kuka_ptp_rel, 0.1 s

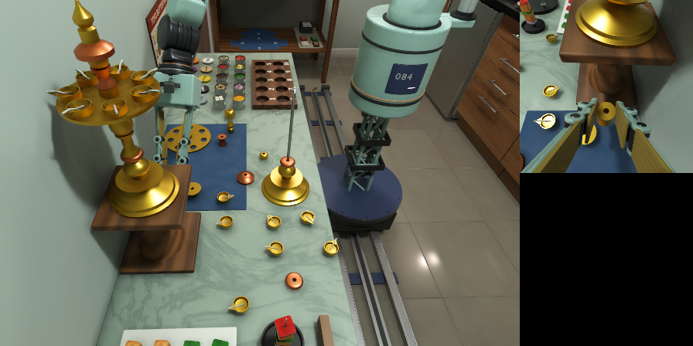R joints 66 58 96 86 31 43, 566 -782 131, 61 -10 -79, -14 -99 1, 32. Torso joints 274. Camera 1197 -565 726, -71 2 -70, 3 100 1

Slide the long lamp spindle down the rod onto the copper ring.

PTP_REL {A1 0.10, A2 -1.12, A3 0.20, A4 -4.11, A5 1.91, A6 0.75}
GRIP(0.0)
